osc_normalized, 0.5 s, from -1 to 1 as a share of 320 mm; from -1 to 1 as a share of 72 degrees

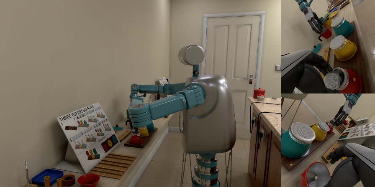R 564 -233 103, 0 0 -100, -13 99 0, 87, tips 15 -5 125, 24 98 126, 6 97 126. L 440 96 102, 1 0 -100, -56 83 0, 46, tips 15 -15 125, 24 -77 125, 6 -77 125. Base. Camera -18 1403 551, 30 -94 -16, -95 -31 0

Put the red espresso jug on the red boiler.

[0.000, 0.000, 0.000, 0.000, 0.000, 0.000, -0.82, 0.000, 0.000, 0.000, 0.000, 0.000, 0.000, 0.000, 0.000, 0.000, -0.003, -0.034, -0.009, -0.001, 0.001, 0.013, 0.09, 0.000, 0.000, 0.000, 0.000, 0.000, 0.000, 0.000, 0.000, 0.000, 0.000, 0.000, 0.000]
